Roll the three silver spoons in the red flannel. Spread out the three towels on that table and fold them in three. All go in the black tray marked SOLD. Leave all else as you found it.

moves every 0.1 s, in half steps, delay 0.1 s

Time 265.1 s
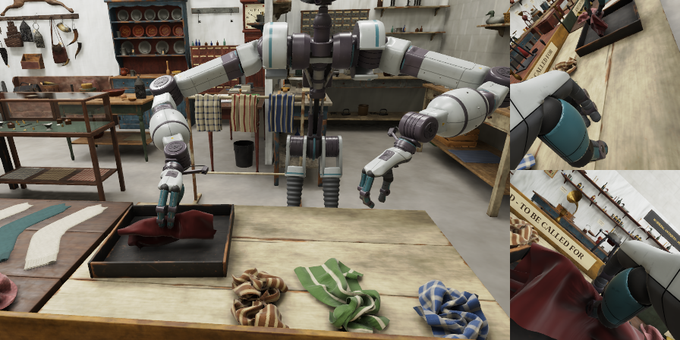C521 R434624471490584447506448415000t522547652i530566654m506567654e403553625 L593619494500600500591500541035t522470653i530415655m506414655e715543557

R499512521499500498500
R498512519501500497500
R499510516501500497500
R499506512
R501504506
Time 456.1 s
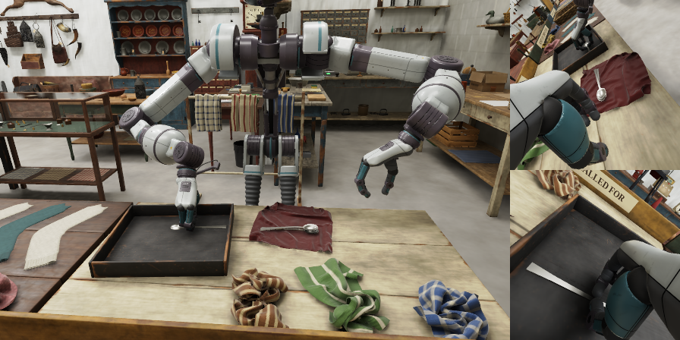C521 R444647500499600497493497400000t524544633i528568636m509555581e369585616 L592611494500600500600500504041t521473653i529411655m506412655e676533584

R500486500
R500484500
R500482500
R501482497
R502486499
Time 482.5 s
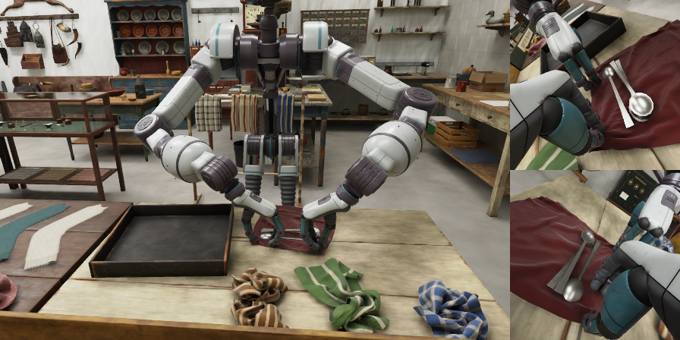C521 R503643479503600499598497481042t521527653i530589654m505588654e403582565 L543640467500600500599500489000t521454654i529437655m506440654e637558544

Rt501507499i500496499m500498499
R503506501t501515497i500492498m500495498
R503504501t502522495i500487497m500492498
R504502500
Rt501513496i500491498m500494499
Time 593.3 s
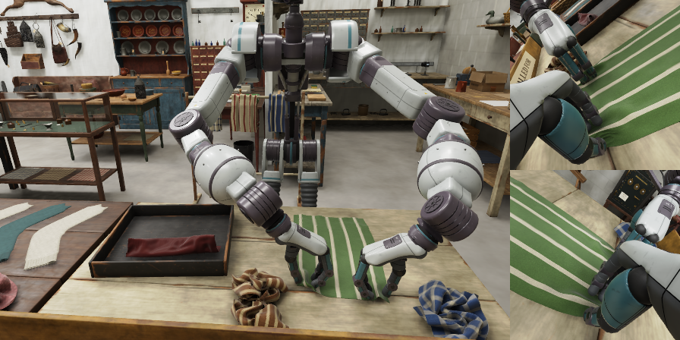C521 R532643431502600500599498489021t521535654i530577655m506577655e447571523 L573644420498600500599502489021t521465653i530423655m505423654e641561511

R506504499t500505500i500495500m500495500 L496504500t500495500i500506500m500505500
R506504499t500505500i500495500m500494500 L495504498t500495500i500506500m500505500
R506504499t500507500i500495500m500494500 L493504499t500494500i500506500m500505500
Ri500495500m500494500 Lt500494500i500506500m500505500
Rt500507500i500494500m500494500 Lt500494500i500507499m500505500
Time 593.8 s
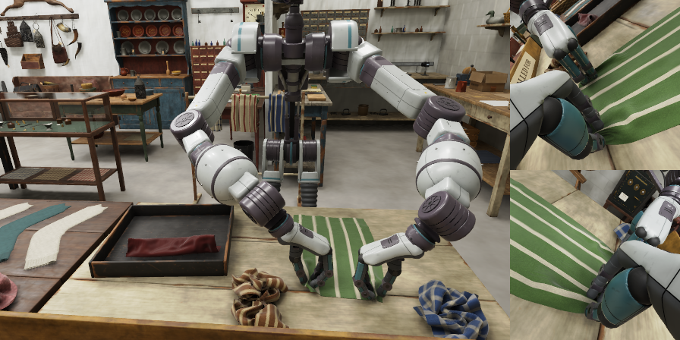C521 R534643431502600500599498489005t521543654i530569655m506568655e448571523 L571644421498600500599502489005t521458654i530433655m505432655e641560511

R502504499t500508499i500494500m500494499 L497504499t501494500i500506499m500505500
Rt500508499i500494499m500494499 Lt501493500m500505500
R500506500t500509499i500494499m500498499 Lt501496499i500503499m500501500
Rt501514496i499491497m500495498 Lt501487496i499510496m501504498
Rt502523492i499485494m500492496 Lt502477492i499516494m501507497
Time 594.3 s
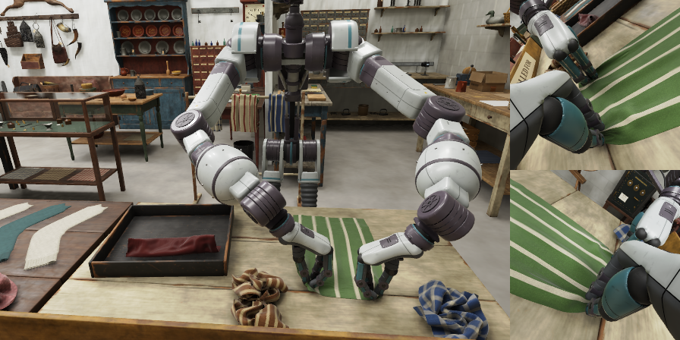C521 R534643431502600500599497489000t521547655i530566656m506564656e448571523 L570644421497600500599502489000t521455655i530436655m505437655e641560511

Rt503529488i498480492m501489495 Lt503470489i499518492m501509496
hold
hold
Li494516493
hold
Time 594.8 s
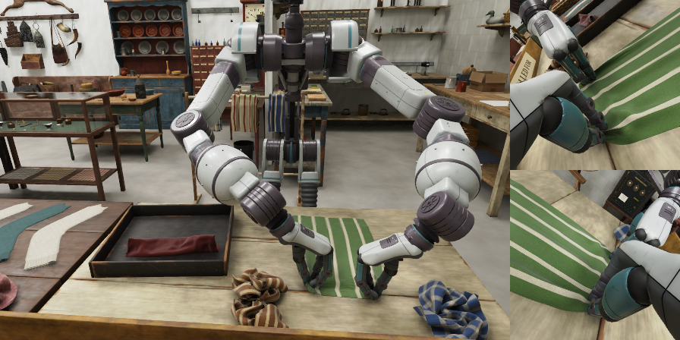C521 R534643431503600499599497489000t519548654i525565655m506563655e448571523 L570644421497600500599503489000t523452654i536438655m506441654e641560511

R498506501500500500500 L503504501
R498500505498500501500 L503498505497500499500i495518493
R498492510494500501500 L503490510494500501500
R498484514492500502500 L503480516490500503500
R500478518489500501500 L503472521490500503500
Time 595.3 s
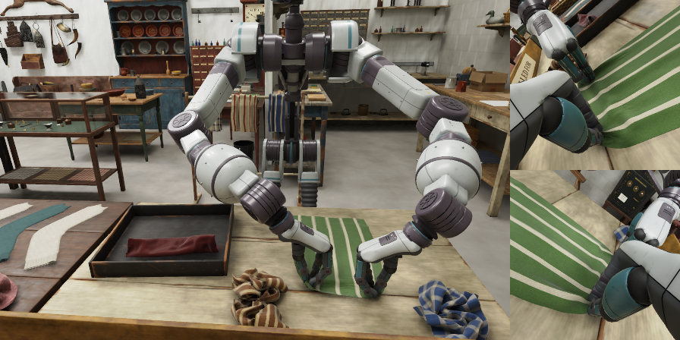C521 R534642432502600496599497490000t519548654i525565655m506563655e445571524 L571643422497600497599502489000t519452654i525436655m506440654e644560512

R500476518489500501500 L502472523489500501500
R499482521491500500500 L502476523489500501500
R498484514491500500500 L502482519490500503500
R501488511494500501500 L503486512492500502500
R501492506 L502492508
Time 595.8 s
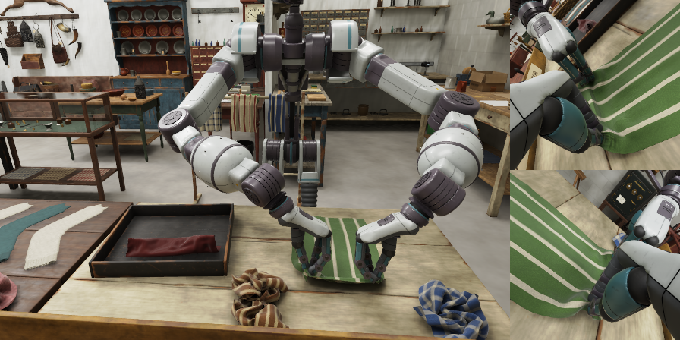C521 R534637436501599487599497490000t519548654i525565655m506563656e437570528 L571637427496599488599502489000t520452654i526436655m506440654e656558519

hold
hold
hold
hold
hold
R501496506496500500500 L502494508496500500500
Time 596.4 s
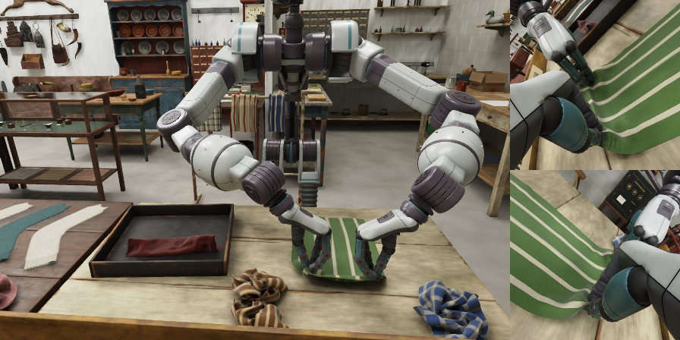C521 R534636437501599486599497490000t519548654i525565655m506563656e435570528 L571636428496599486599503489000t520452654i526436655m506440654e658557520

R500492513492500502500e479492508 L503486516494500501500e528488516
R500488518490500503500e473490509 L503480525491500500500e535484521
R501482520489500501500e473492513 L502476528487500502500e539486525
R501484526488500499500 L504478531487500502500
R501482524487500500500 L505474533487500502500
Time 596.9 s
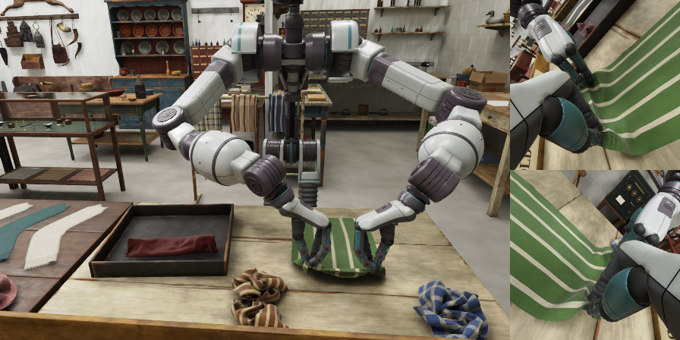C521 R534633440500598479599498490000t519548654i525565655m506563656e430569530 L572632432495598479599502489000t520452654i526436655m506440654e665554524

R503484525486500503500 L503474534486500503500
R501482526486500503500 L504476536485500501500
R502484528485500501500 L505478538485500501500
R501488526485500501500 L504482536486502503500
R501494526487500502500 L503488534486502503500
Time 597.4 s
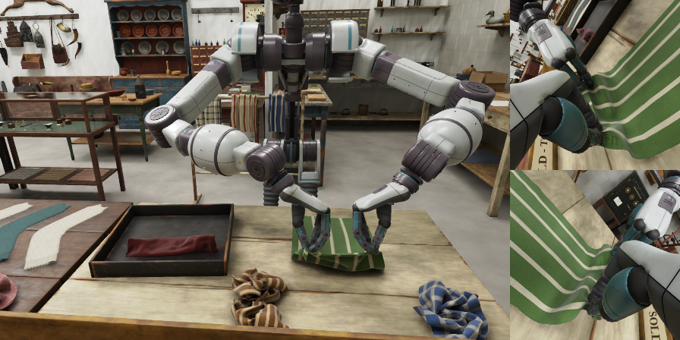C521 R535628446499594466600497490000t519548654i525565655m506563656e423568535 L573625441494594466599502489000t520452654i526436655m506440654e676551533

R501496526487500502500 L504492531486500503500
R501500526487500502500 L504500531487500502500e527488529
R501504526487500502500e483508519 L504504531487500502500
R501506524485500501500e485512520 L504506531487500500500
R501508526485500501500e487518524 L504512531487500500500
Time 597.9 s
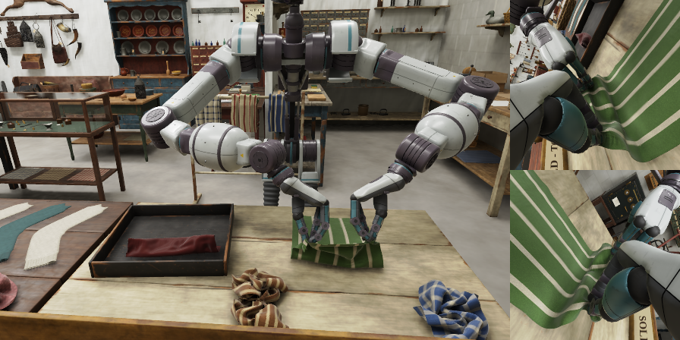C521 R536627453498589454600498491000t519548654i525565655m506563656e418571540 L573623449492589454599503488000t520452654i526436655m506440654e684548542

R502512528486500503500e491524527 L504516531486500503500
R501510526486502503500e491524527 L504516531486500503500
R502512528487502500500 L504516531485500501500
R502514528487500500500 L505520533487500500500
R501514526487500502500 L504516531487500502500
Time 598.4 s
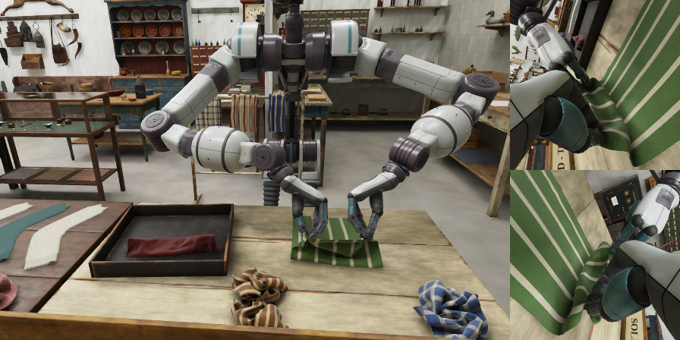C521 R537629459497582443600498491000t519548654i525565655m506563656e415577547 L574626457491582443599502488000t520452654i526436655m506440654e689548550

R501514526487500502500 L501518530487502502500
R503516525487500502500 L505520529489500501500
R502514523489500501500 L504518527489500501500
R502514523489500501500 L504518527489500501500
R501514524490500503500 L502520528491500500500
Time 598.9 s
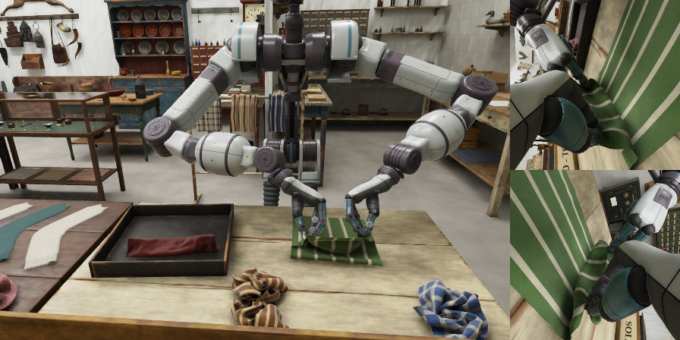C521 R537632466496575434600498491000t519548654i525565655m506563656e414584555 L575630465490575434599502488000t520452654i526436655m506440654e693550557

R501518524490500503500 L503522530491500500500
R502518523491502500500 L505522529491500500500
R503518525491502500500 L505524529492500502500
R502516523492500502500 L503522525492500502500
R501516520492500502500 L502522523491500500500
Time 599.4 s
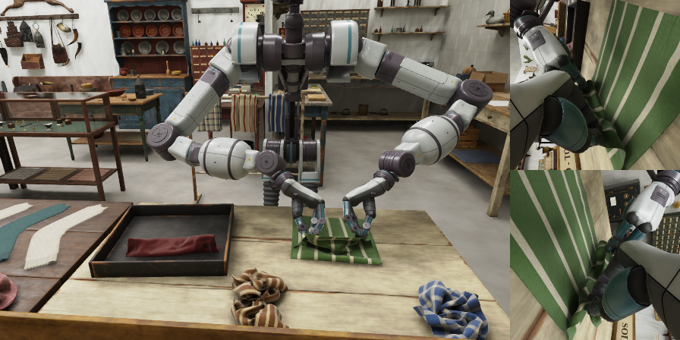C521 R538636471495570428600498491000t519548654i525565655m506563656e414591564 L576635472490570429599502487000t520452654i526436655m506440654e695556566

R500514518494500501500 L502520521493500499500
R502512517494500501500 L502518519494500501500
R502510513 L503514514
R499508507 L503510510497500499500
hold
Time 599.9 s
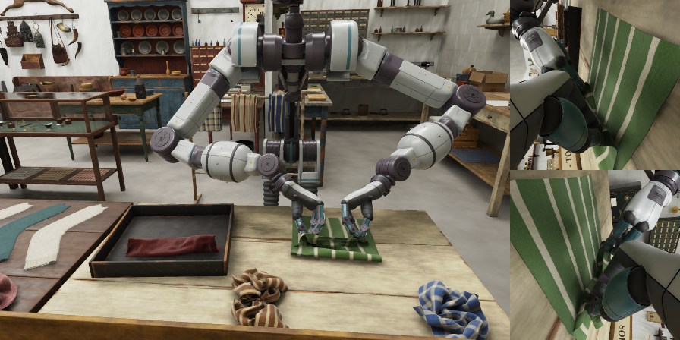C521 R539640477495565424600498492000t519548654i525565655m506563656e415596570 L577641478489565424599502487000t520452654i526436655m506440654e695561573

hold
hold
R498494492 L499492494
R499486485 L499484485
R498482477 L498478477
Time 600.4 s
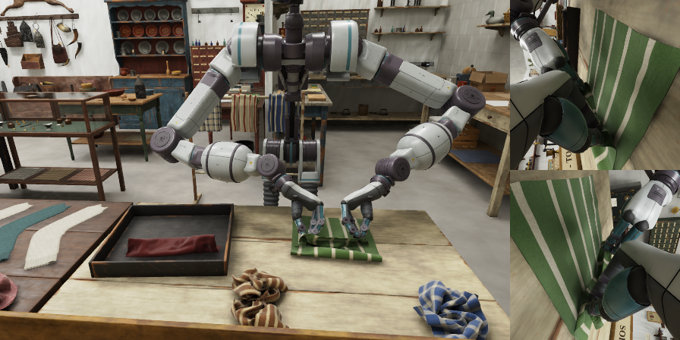C521 R538640477495565424600498492000t519548654i525565655m506563656e415596570 L577641478489564424599502487000t520452654i526436655m506440654e695562573

R497482475 L499476474
R497478470 L499472471
R497478470 L499472471
R497482470 L497476470
R497488470 L497480470
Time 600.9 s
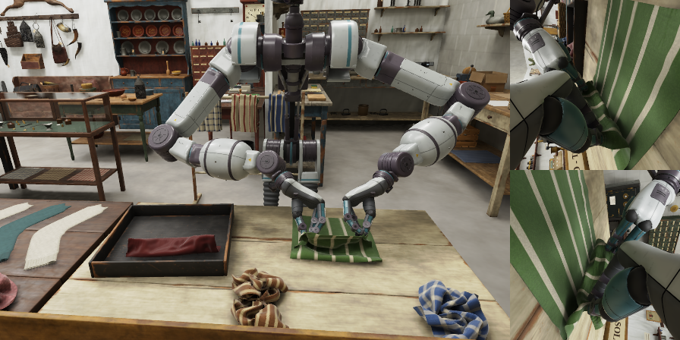C521 R538634469495565424600498492000t519548654i525565655m506563656e415592564 L576634471489564424599502487000t520452654i526436655m506440654e695557568

R497492470 L498484468
R496494469 L498488468
R495496467 L497490466
R497496466 L498490463
R497496466497500499500 L497490462
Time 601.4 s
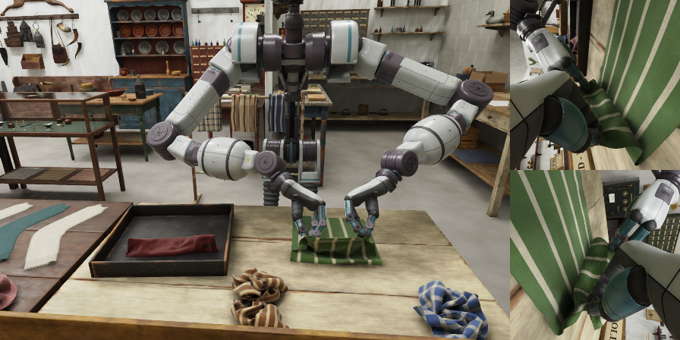C521 R537632462495565424600499492000t519548654i525565655m506563656e416588559 L575630463489564424599501487000t520452654i526436655m506440654e693555561

R497498466e504486480 L497492462
R495498467e505484478 L497492466
R496496469 L499494470
R498498477 L499496474
R498498481 L498496479
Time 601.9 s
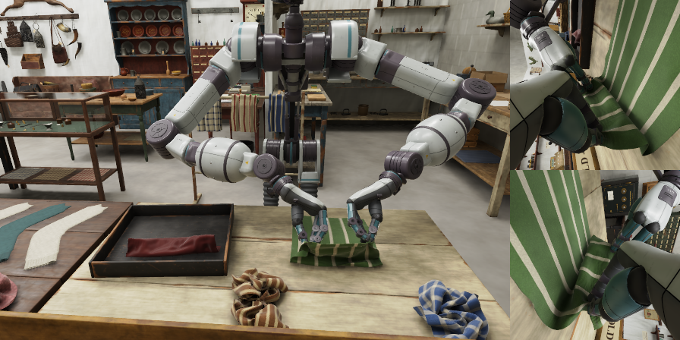C521 R536631453495564423600498492000t519548654i525565655m506563656e417585554 L574628453489564424599502487000t520452654i526436655m506440654e690552553

L501496488500498500500
L501498497
R500500500
hold
hold
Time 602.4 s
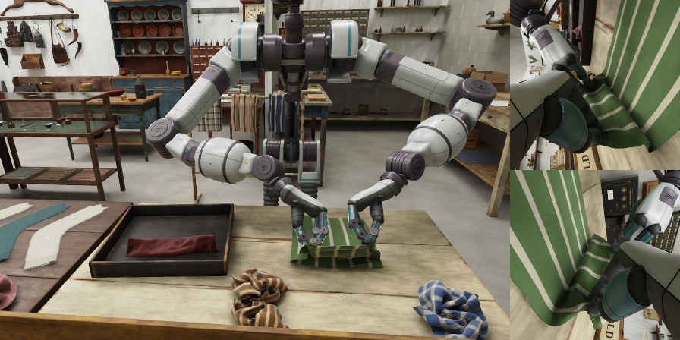C521 R536631450495564423600498492000t519548654i525565655m506563656e417584552 L574627449489564424599502488000t520452654i526436655m506440654e689552552

hold
hold
hold
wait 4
R500502504 L501506506
R501506511 L503510514
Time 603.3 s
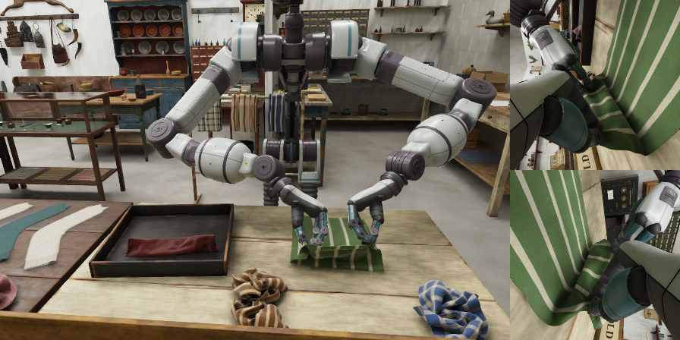C521 R536631450495564423600498492000t519548654i525565655m506563656e417584552 L574627449489564424599502488000t520452654i526436655m506440654e689552552

R501508515 L503512521
R500506518 L502512521
R501508520 L502516523
R502510521 L503518525
R502510519 L502516523
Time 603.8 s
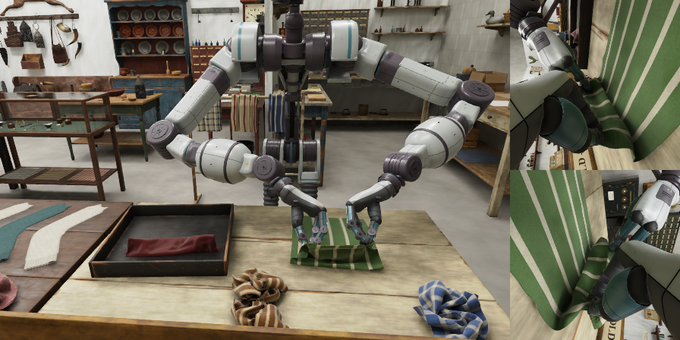C521 R536633454495564423600498492000t519548654i525565655m506563656e417586555 L574630455489564424599502488000t520452654i526436655m506440654e690555555

R500512518 L502518523
R500512518 L504518522
R502512517 L503518521
R502512517 L503518521
R500514518 L502520521
